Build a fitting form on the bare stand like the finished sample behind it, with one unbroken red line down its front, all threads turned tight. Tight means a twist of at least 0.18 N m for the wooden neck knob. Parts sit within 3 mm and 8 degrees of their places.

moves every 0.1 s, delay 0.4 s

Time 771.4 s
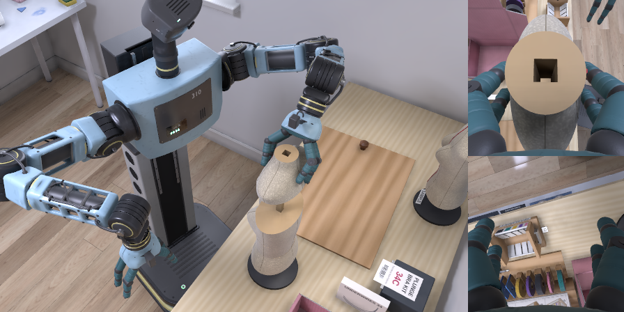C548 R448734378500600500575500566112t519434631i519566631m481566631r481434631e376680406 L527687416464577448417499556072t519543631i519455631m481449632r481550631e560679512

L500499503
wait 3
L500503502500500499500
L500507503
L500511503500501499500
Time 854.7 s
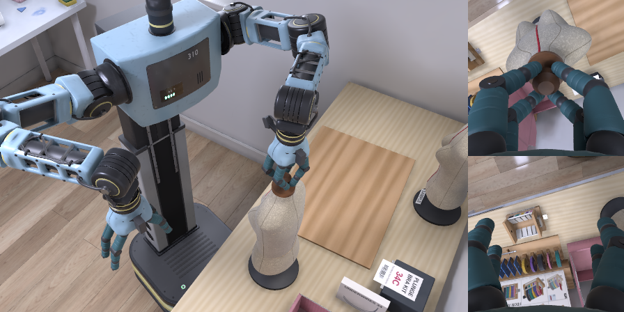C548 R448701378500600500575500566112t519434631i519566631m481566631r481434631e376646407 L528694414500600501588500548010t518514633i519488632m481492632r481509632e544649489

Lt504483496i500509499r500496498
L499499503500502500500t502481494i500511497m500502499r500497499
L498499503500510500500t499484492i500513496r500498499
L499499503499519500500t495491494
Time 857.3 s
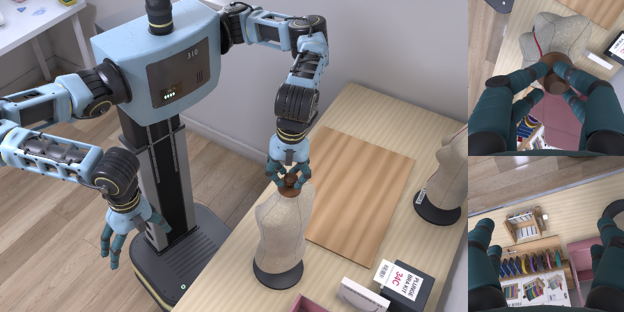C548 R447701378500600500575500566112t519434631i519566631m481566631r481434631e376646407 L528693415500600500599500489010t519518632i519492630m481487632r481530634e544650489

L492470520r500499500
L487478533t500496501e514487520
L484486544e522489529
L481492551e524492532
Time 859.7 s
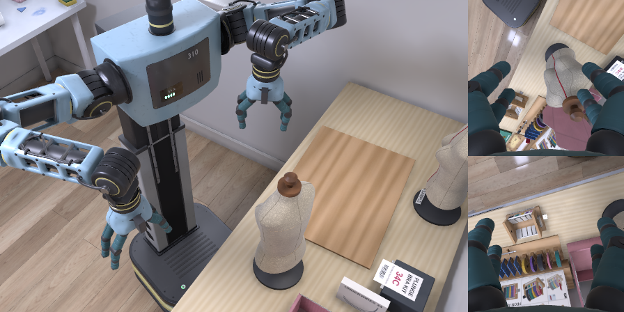C548 R448701378500600500575500566112t519434631i519566631m481566631r481434631e376646407 L516679447501600500600500491080t518548631i519452631m481452631r481548631e557642509

done
